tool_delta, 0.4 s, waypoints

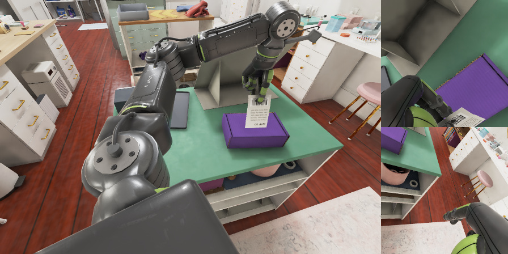R 472 304 -28, 0 100 0, 38 0 92, 96, tips 15 -12 123, 24 104 125, 6 106 126, -10 40 66, -21 39 60. L 226 319 449, 1 88 -47, 3 -47 -88, 0, tips 13 -35 124, 23 -46 124, 4 -45 123, -10 -43 56, -22 -42 51. Base. Head 62 45. Camera 1239, 0 71 71, 100 0 0

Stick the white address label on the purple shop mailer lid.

R500500500t501500500i500502500m500500500r500500499l501500500 L506478530500499503500t499485495i498506497m502508495r500500500l500500500 B500500500
